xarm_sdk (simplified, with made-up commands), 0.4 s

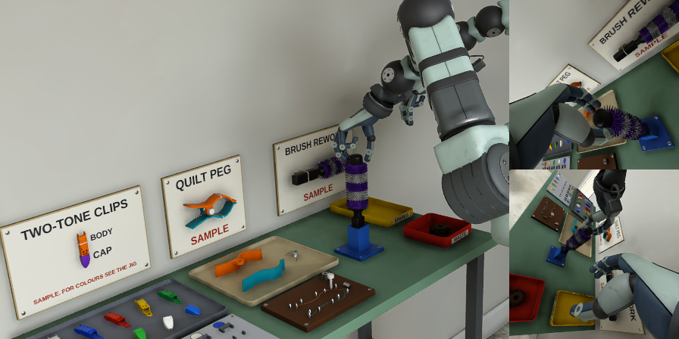R 464 -205 276, 1 0 -100, 51 86 0, 58, tips 12 4 105, 20 74 106, 5 75 106, -8 34 55. L 504 -9 228, 0 1 -100, -93 -38 -1, 37, tips 12 -15 104, 20 -64 106, 5 -64 105, -8 -34 56. Base. Camera -406 1071 641, 72 -62 -29, -67 -74 -8
right.set_servo_cartesian([464.4, -204.9, 275.9, 179.8, 0.3, 149.4])
right.set_gripper_position(607)
right.move_thumb(12.2, 4.3, 104.7)
right.move_index(20.3, 74.2, 105.6)
right.move_middle(5.2, 74.6, 105.7)
right.move_ring(-8.4, 33.8, 55.3)
left.set_servo_cartesian([504.3, -8.9, 227.5, -179.6, 0.4, -67.9])
left.set_gripper_position(389)
left.move_thumb(12.4, -14.7, 104.5)
left.move_index(19.9, -64.0, 105.5)
left.move_middle(4.9, -64.3, 105.0)
left.move_ring(-8.4, -34.0, 55.9)
base.move(0.0, 0.0, 0.0)

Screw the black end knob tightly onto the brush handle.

right.set_servo_cartesian([464.3, -205.0, 275.9, 179.8, 0.3, 149.4])
right.set_gripper_position(608)
right.move_thumb(12.3, 4.4, 104.7)
right.move_index(20.3, 74.4, 105.6)
right.move_middle(5.2, 74.7, 105.8)
right.move_ring(-8.4, 33.8, 55.4)
left.set_servo_cartesian([505.6, -8.3, 228.0, -179.9, 0.2, -71.5])
left.set_gripper_position(170)
left.move_thumb(12.5, -26.3, 104.5)
left.move_index(19.9, -54.4, 105.5)
left.move_middle(4.9, -52.8, 105.0)
left.move_ring(-8.4, -34.0, 56.2)
base.move(0.1, -0.1, 0.0)
